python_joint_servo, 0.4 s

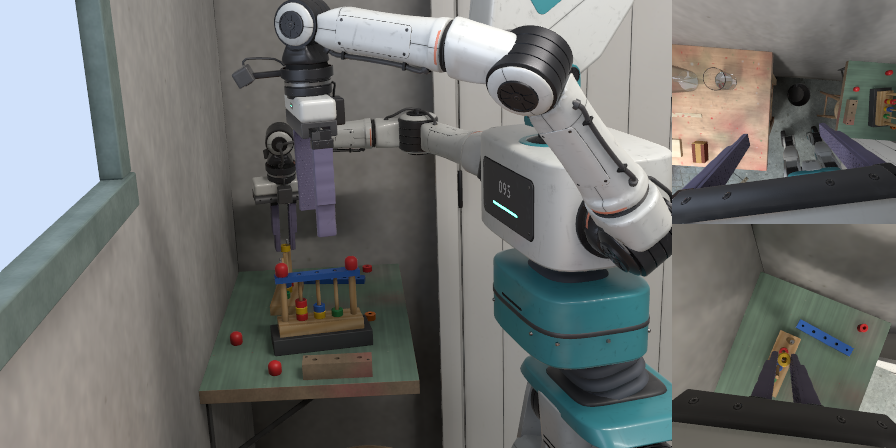R joints 101 79 -101 70 -98 88 -100, 418 -658 127, 0 -17 -98, -100 0 0, 22. L joints 144 13 -125 65 -36 99 -141, 474 121 415, 0 0 -100, 0 -100 0, 128. Torso joints 385. Base. Camera 674 1291 750, -18 -94 -28, -98 21 -6
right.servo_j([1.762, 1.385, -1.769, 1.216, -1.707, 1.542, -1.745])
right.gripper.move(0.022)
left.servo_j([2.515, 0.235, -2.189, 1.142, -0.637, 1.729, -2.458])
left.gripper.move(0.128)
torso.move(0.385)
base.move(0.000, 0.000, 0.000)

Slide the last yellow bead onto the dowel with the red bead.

right.servo_j([1.699, 1.381, -1.856, 1.216, -1.667, 1.399, -1.722])
right.gripper.move(0.000)
left.servo_j([2.515, 0.236, -2.189, 1.145, -0.637, 1.727, -2.457])
